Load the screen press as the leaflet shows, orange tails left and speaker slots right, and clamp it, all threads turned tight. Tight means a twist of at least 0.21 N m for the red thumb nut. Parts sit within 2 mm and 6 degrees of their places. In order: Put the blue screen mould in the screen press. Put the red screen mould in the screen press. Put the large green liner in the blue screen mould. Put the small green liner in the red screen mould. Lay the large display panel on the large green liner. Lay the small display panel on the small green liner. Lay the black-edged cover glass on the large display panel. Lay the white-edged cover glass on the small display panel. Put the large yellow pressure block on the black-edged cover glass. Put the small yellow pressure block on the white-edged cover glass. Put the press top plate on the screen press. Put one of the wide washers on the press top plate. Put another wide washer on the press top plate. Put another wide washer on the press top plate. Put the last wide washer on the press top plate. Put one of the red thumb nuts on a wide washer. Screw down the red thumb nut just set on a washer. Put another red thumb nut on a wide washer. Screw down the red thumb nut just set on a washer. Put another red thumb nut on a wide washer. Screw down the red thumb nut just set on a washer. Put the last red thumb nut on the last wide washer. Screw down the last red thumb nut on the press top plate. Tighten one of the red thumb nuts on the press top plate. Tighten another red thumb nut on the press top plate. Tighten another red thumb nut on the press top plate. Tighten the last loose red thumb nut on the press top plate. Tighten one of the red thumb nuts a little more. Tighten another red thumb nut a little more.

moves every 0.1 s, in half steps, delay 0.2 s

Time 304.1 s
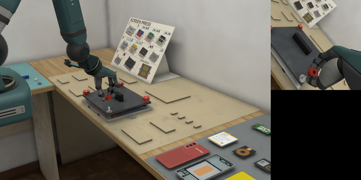C522 R466619535502600502571497571022t515529624i524565625m507565625e431483494

R502526501499500502500
R500520500
R500518500
R500518500
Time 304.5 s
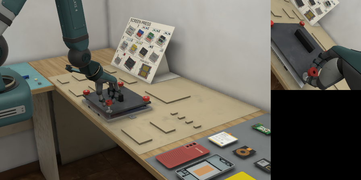C522 R466625535501600502571498571022t515529624i524565625m507565625e435487498

R500518500
R500512500
hold
hold
